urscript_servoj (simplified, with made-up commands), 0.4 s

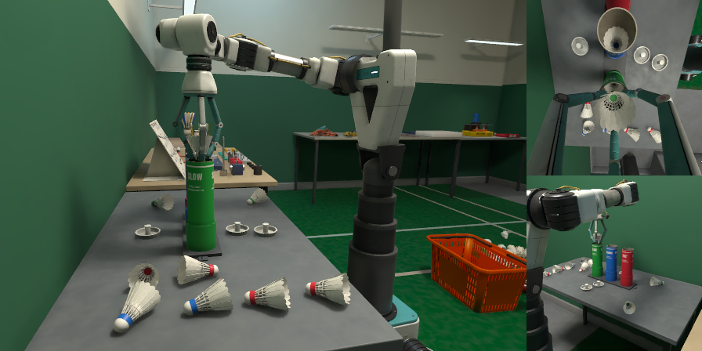R joints 104 8 -98 64 -78 89 86, 599 80 253, 0 -1 -100, -86 51 0, 29, tips 0 -22 199, 18 10 199, -18 10 199. Torso joints 318. Base. Camera 699 935 374, -29 -94 -20, -96 29 2
servoj([1.8113, 0.1474, -1.7178, 1.1216, -1.3664, 1.5448, 1.4971])
rq_move(213)
set_thumb([0.000, -0.022, 0.199])
set_index([0.018, 0.010, 0.199])
set_middle([-0.018, 0.010, 0.199])
set_torso([0.318])
set_base([0.000, 0.000, 0.0000])

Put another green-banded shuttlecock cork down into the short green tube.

servoj([1.8137, 0.1516, -1.7140, 1.1242, -1.3612, 1.5439, 1.4961])
rq_move(148)
set_thumb([0.000, -0.046, 0.199])
set_index([0.039, 0.023, 0.199])
set_middle([-0.039, 0.022, 0.199])
set_base([0.000, 0.000, -0.0001])
